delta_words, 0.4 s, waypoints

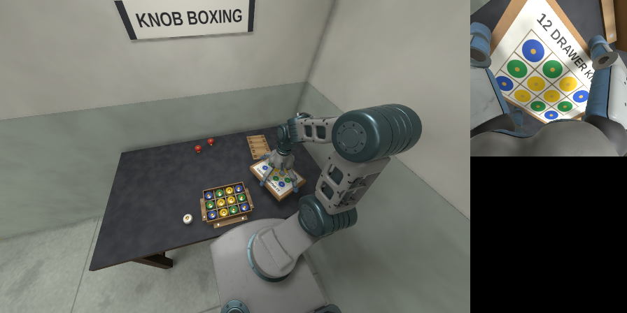R 205 642 422, 3 100 -4, -55 5 83, 160, tips 0 -114 144, 94 0 157, 0 115 143, -91 0 158. Base. Camera 741, 0 77 64, 100 0 0

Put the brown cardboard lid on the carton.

R left 43 near 9 cw 18 tipright 1t500504503i486500505m500491506r512500504 B500500500
